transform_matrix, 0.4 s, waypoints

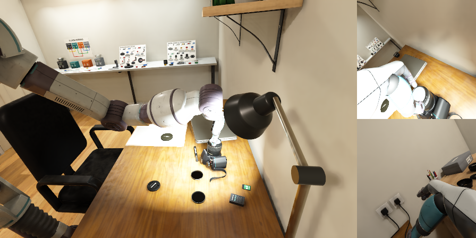R 460 -578 916, 88 32 -35, 39 -90 17, 119, tips 21 -14 152, 30 130 154, 6 130 155. L 782 204 868, -12 0 -99, -47 -88 6, 29, tips 23 -24 153, 22 -92 154, 9 -55 84. Base. Camera 571 -462 1348, 7 88 -47, 99 -13 -9
right matrix: 0.263 0.393 0.881 0.460 0.288 -0.903 0.318 -0.578 0.921 0.170 -0.351 0.916; gripper: 0.119; thumb: 0.021 -0.014 0.152; index: 0.030 0.130 0.154; middle: 0.006 0.130 0.155
left matrix: 0.874 -0.471 -0.120 0.782 -0.474 -0.881 0.002 0.204 -0.107 0.055 -0.993 0.868; gripper: 0.029; thumb: 0.023 -0.024 0.153; index: 0.022 -0.092 0.154; middle: 0.009 -0.055 0.084
base: 0.000 0.000 0.000

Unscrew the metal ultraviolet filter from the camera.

left matrix: 0.874 -0.471 -0.121 0.782 -0.474 -0.880 0.001 0.204 -0.107 0.056 -0.993 0.868; gripper: 0.039; thumb: 0.022 -0.016 0.153; index: 0.022 -0.099 0.154; middle: 0.009 -0.055 0.086
